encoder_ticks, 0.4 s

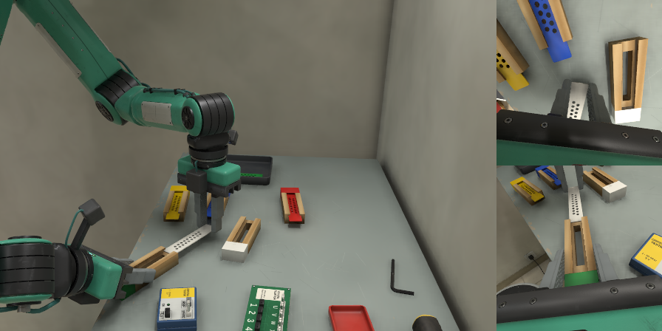R joints -7 46 -29 107 91 -28 114, 452 -186 840, 45 76 -46, 86 -51 0, 39. L joints 35 3 -52 81 29 -100 -70, 548 -27 848, 0 -1 -100, 86 -51 0, 24. Torso joints 770. Camera 667 -887 1304, -5 93 -37, 100 6 2
1967,2566,1714,3260,3086,1733,3346,39,2443,2084,1458,2967,2383,911,1256,24,770

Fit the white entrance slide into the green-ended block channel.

1965,2565,1715,3258,3090,1732,3341,29,2442,2080,1455,2969,2380,909,1261,0,769
